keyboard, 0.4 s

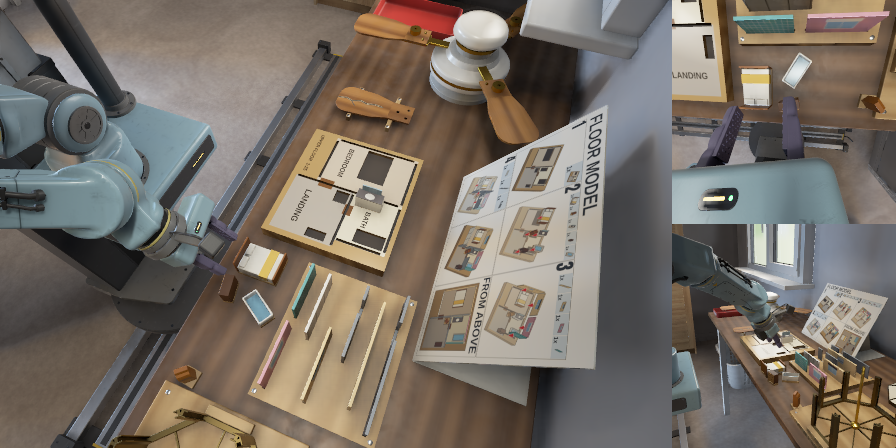R -179 540 237, 52 85 -8, -16 0 -99, 49. Base. Camera 688, 0 87 50, 100 0 0

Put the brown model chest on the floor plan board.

> a17 f65 s11
